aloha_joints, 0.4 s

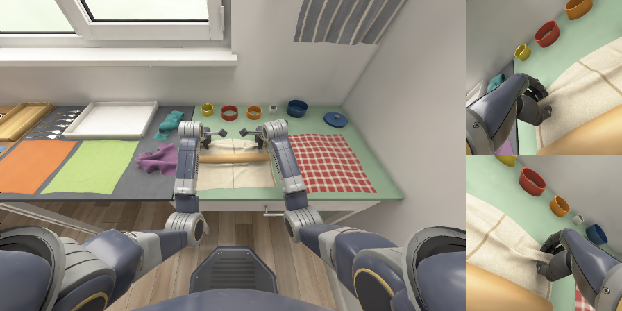R joints -2 33 -12 81 -2 -76 14, 602 -121 814, 1 1 -100, 100 0 1, 24, tips 16 32 122, 21 69 124, 4 71 124, -13 70 122, -28 72 110. L joints -25 33 22 83 -14 -75 2, 598 124 814, 1 0 -100, -100 -1 -1, 22, tips 16 -33 122, 21 -69 125, 4 -72 124, -12 -70 122, -27 -73 109. Torso joints 526. Base. Head 0 53. Camera 108 0 1379, 60 0 -80, 0 -100 0
[-0.435, 0.575, 0.377, 1.443, -0.238, -1.314, 0.031, 0.23, 0.016, -0.033, 0.122, 0.021, -0.069, 0.125, 0.004, -0.072, 0.124, -0.012, -0.070, 0.122, -0.027, -0.073, 0.109, -0.036, 0.570, -0.209, 1.421, -0.035, -1.333, 0.244, 0.24, 0.016, 0.032, 0.122, 0.021, 0.069, 0.124, 0.004, 0.071, 0.124, -0.013, 0.070, 0.122, -0.028, 0.072, 0.110, 0.526, 0.000, 0.000, 0.000, 0.002, 0.919]

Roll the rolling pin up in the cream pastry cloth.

[-0.435, 0.575, 0.376, 1.443, -0.238, -1.316, 0.031, 0.26, 0.015, -0.032, 0.123, 0.021, -0.068, 0.125, 0.004, -0.071, 0.125, -0.012, -0.066, 0.122, -0.027, -0.068, 0.109, -0.036, 0.570, -0.208, 1.421, -0.035, -1.335, 0.244, 0.11, 0.016, 0.039, 0.121, 0.021, 0.062, 0.123, 0.004, 0.065, 0.124, -0.013, 0.064, 0.122, -0.027, 0.066, 0.110, 0.526, 0.000, 0.000, 0.000, 0.003, 0.918]
